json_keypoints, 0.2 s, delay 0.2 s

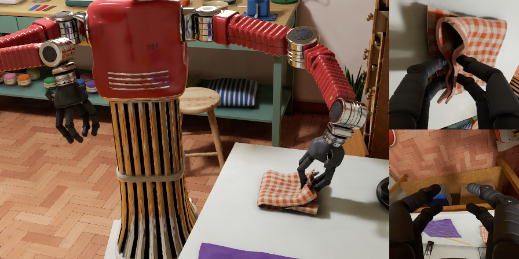R 501 -111 991, 24 20 -95, -87 48 -12, 40, tips 18 -28 146, 18 28 146, -18 28 147, -18 -28 147. L 553 513 850, -6 -36 -93, -17 -91 37, 2, tips 18 10 148, 18 -9 148, -18 -10 147, -18 8 148. Camera 1802 271 1699, -88 -5 -47, -3 100 -4
{"right": {"points": [472.1, -134.5, 1105.4, 527.1, -125.1, 995.1, 475.2, -96.7, 987.8], "thumb": [18.1, -27.6, 146.3], "index": [18.4, 28.0, 146.5], "middle": [-18.4, 27.7, 146.6], "ring": [-18.4, -27.7, 146.6]}, "left": {"points": [560.2, 556.7, 962.0, 550.7, 502.8, 854.6, 554.5, 523.2, 846.3], "thumb": [18.1, 9.8, 147.7], "index": [18.4, -8.6, 148.0], "middle": [-18.4, -9.6, 147.1], "ring": [-18.4, 8.1, 147.7]}}

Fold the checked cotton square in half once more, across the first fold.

{"right": {"points": [472.1, -134.7, 1105.5, 526.9, -125.2, 995.1, 475.2, -96.8, 987.8], "thumb": [18.1, -26.9, 146.3], "index": [18.4, 28.1, 146.4], "middle": [-18.4, 27.0, 146.6], "ring": [-18.4, -26.9, 146.6]}, "left": {"points": [563.3, 564.6, 951.2, 553.9, 511.3, 843.7, 557.3, 529.5, 836.2], "thumb": [18.3, -7.6, 139.3], "index": [18.4, 16.5, 134.6], "middle": [-18.4, 13.3, 135.9], "ring": [-18.4, -15.0, 135.2]}}
